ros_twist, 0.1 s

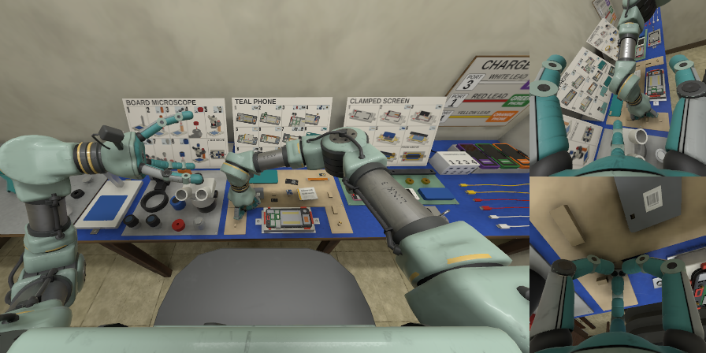R 453 80 1, 0 0 -100, -75 -66 0, 15, tips 0 -14 133, 14 8 133, -14 8 133. L 405 169 331, 36 -90 -26, -92 -38 3, 142, tips 0 82 147, 71 -41 147, -71 -41 147. Base. Head 0 49. Camera 104 2 599, 66 0 -75, 0 -100 0

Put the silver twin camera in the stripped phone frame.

right_twist: {linear: {x: 0.000, y: 0.000, z: 0.000}, angular: {x: 0.00, y: 0.00, z: 0.00}}
right_gripper: {position: 0.000}
right_thumb: {thumb_x: 0.000, thumb_y: -0.032, thumb_z: -0.008}
right_index: {index_x: 0.023, index_y: 0.022, index_z: -0.006}
right_middle: {middle_x: -0.022, middle_y: 0.005, middle_z: -0.008}
left_twist: {linear: {x: 0.000, y: 0.000, z: 0.000}, angular: {x: 0.00, y: 0.00, z: 0.00}}
left_gripper: {position: 0.142}
left_thumb: {thumb_x: 0.000, thumb_y: 0.000, thumb_z: 0.000}
left_index: {index_x: 0.000, index_y: 0.000, index_z: 0.000}
left_middle: {middle_x: 0.000, middle_y: 0.000, middle_z: 0.000}
cmd_vel: {linear: {x: 0.000, y: 0.000}, angular: {z: 0.00}}
head: {pan: 0.00, tilt: 0.00}
